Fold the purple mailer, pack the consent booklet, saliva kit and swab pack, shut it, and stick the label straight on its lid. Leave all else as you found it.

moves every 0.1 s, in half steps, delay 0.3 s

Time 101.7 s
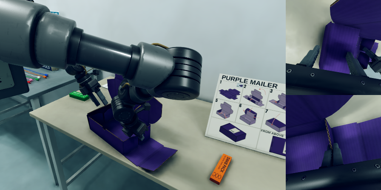C527 R498634414531589534573500432003e517537352 L451617453552585490563454438070e386536513

L514534497518496509494
L509538501525496513500
L508542502529496518487
L505544508531498519500
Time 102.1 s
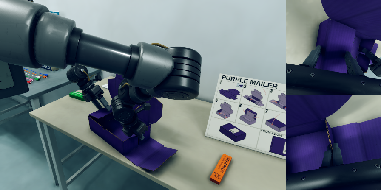C527 R498634414531589534573500432003e517537352 L456622449554584494563454437063e390541508

R498510499499498502505 L502542508532498520484
L496538514532498520500
L496534514530498516490
L493530515523498512490
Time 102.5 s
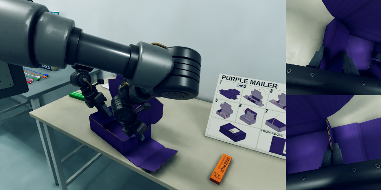C527 R499634414532589533573500431003e517537352 L457629450545589511568474432045e403542496

L492524514516498508490
R496508502 L492518516507500504490
L494512517503500502490
L495510516501500503491
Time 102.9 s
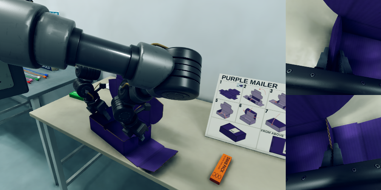C527 R499634413532589534573500431003e517537352 L456634452535589530571496429024e413544483

L496508510501500503492
L498506508499500502493
L498506508500500500494
L499506506502500501494
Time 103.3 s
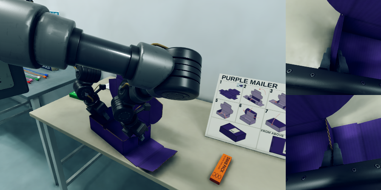C527 R498634413532589533573500432003e517537352 L455635454534588533571500429014e414545482

L499506506502500501494
hold
hold
hold
